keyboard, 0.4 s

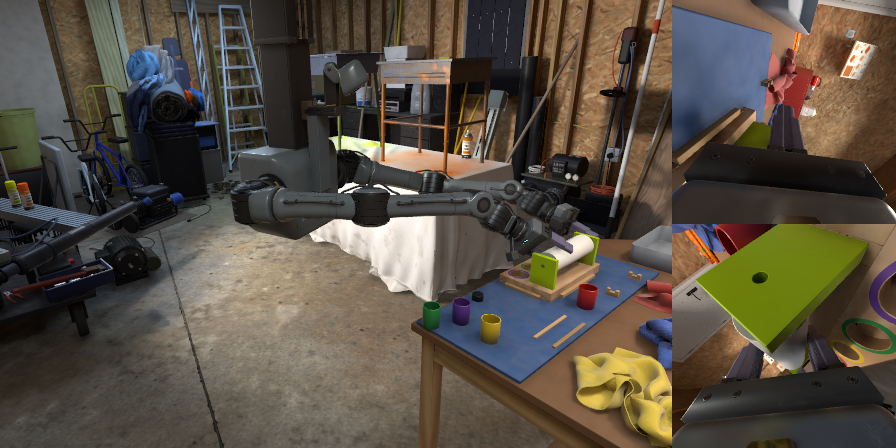R 593 513 1074, 85 51 -11, -39 76 52, 59. L 751 516 1195, 52 25 -81, 15 -97 -20, 0. Base. Camera 613, -1 35 94, 100 4 0

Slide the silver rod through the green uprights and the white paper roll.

R> a3 s2 x10
